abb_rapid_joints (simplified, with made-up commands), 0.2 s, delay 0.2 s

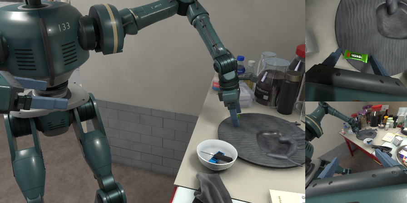R joints 62 35 -37 101 118 -77 137, 430 -40 1093, -16 91 -39, 98 19 4, 110. L joints 12 106 -47 102 81 -43 59, 341 597 812, 22 23 -95, 71 -71 0, 86. Torso joints 332. Camera 1022 -90 1376, -79 39 -48, 45 90 0
T_ROB_R: MoveAbsJ [61.9,35.0,-37.1,100.9,117.8,-77.4,137.4], v10, fine, tool0;
T_ROB_R: g_MoveTo 110.0;
T_ROB_L: MoveAbsJ [12.1,106.2,-46.6,102.2,81.0,-42.8,58.6], v10, fine, tool0;
T_ROB_L: g_MoveTo 86.1;
Set_torso [332.0];

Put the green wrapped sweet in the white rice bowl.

T_ROB_L: g_MoveTo 65.6;
